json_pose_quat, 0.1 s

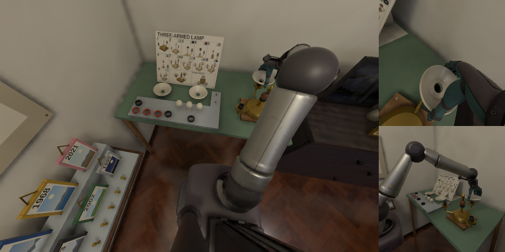R 677 -172 923, -1 2 -100, 100 7 -1, 96, tips 15 -21 118, 21 112 120, 4 104 125, -12 105 121, -28 103 103. Base. Camera 9 162 1427, 49 7 -87, 14 -99 0
{"arm": {"position": [0.677, -0.172, 0.923], "rotation": [0.009, -0.682, -0.731, -0.005], "gripper": 0.096, "thumb": [0.015, -0.021, 0.118], "index": [0.021, 0.112, 0.120], "middle": [0.004, 0.104, 0.125], "ring": [-0.012, 0.105, 0.121], "little": [-0.028, 0.103, 0.103]}, "base": [0.000, 0.000, 0.000]}

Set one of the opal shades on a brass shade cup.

{"arm": {"position": [0.676, -0.172, 0.906], "rotation": [0.011, -0.682, -0.731, -0.006], "thumb": [0.014, -0.014, 0.120], "index": [0.021, 0.104, 0.122], "middle": [0.005, 0.099, 0.126], "ring": [-0.011, 0.101, 0.122]}}
